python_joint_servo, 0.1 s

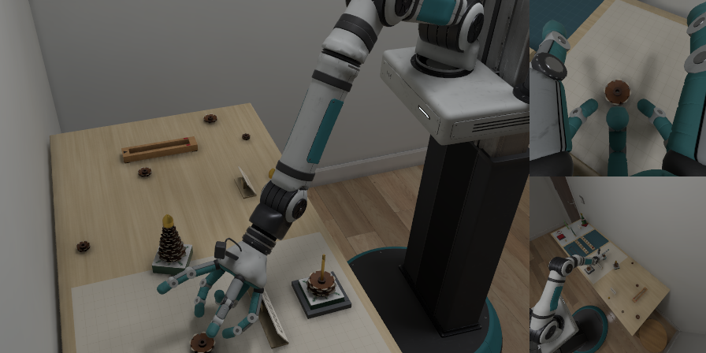R joints -33 59 88 -1 -19 145, 704 428 51, 65 44 -62, -9 -77 -63, 86, tips 0 -95 145, 104 -33 136, 21 29 147, 12 -17 94, -35 -11 147. Torso joints 760. Base. Camera 785 1111 891, -20 -77 -60, -97 25 0
arm.servo_j([-0.584, 1.023, 1.544, -0.017, -0.328, 2.527])
arm.gripper.move(0.086)
arm.move_thumb(0.000, -0.095, 0.145)
arm.move_index(0.104, -0.033, 0.136)
arm.move_middle(0.021, 0.029, 0.147)
arm.move_ring(0.012, -0.017, 0.094)
arm.move_little(-0.035, -0.011, 0.147)
torso.move(0.760)
base.move(0.000, 0.000, 0.000)

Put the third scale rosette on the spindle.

arm.servo_j([-0.585, 1.079, 1.472, -0.016, -0.313, 2.527])
arm.gripper.move(0.085)
arm.move_thumb(0.000, -0.094, 0.146)
arm.move_index(0.103, -0.034, 0.136)
arm.move_middle(0.021, 0.030, 0.147)
arm.move_ring(0.012, -0.017, 0.093)
